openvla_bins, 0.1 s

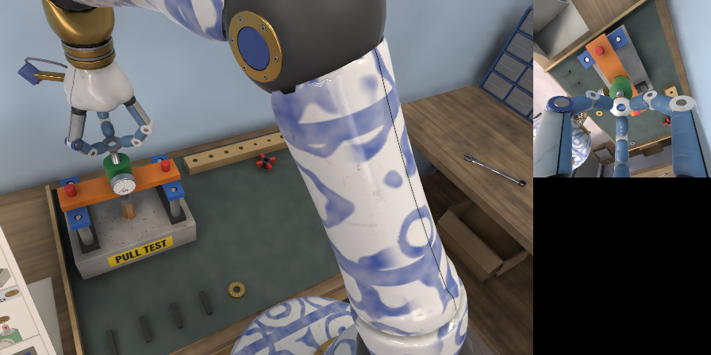R -245 -54 587, -11 68 72, 52 -58 63, 25, tips 0 -22 132, 18 9 133, -17 10 132. Base. Camera 1453, 11 -68 -73

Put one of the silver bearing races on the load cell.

128 130 129 129 126 130 19 128 128 128 128 128 128 128 128 128 128 128 128
